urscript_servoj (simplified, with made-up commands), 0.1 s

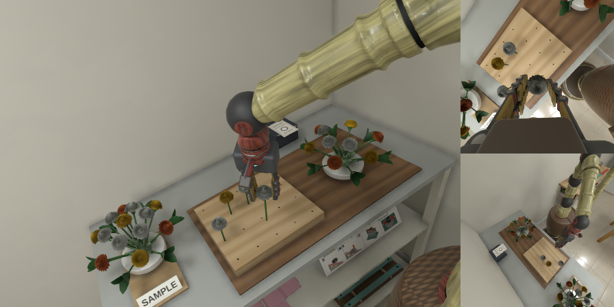R joints -53 -7 26 102 -15 55 91, 373 359 225, 23 -5 -97, -49 -87 -7, 43. Torso joints 118. Base. Camera -161 455 761, 81 -5 -59, -21 -96 -20
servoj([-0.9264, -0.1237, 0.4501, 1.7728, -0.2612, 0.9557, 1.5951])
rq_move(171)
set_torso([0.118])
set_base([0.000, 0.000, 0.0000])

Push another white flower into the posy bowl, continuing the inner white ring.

servoj([-0.8275, -0.2234, 0.4513, 1.8527, -0.2674, 0.9203, 1.5405])
rq_move(188)
set_base([0.000, 0.000, -0.0001])
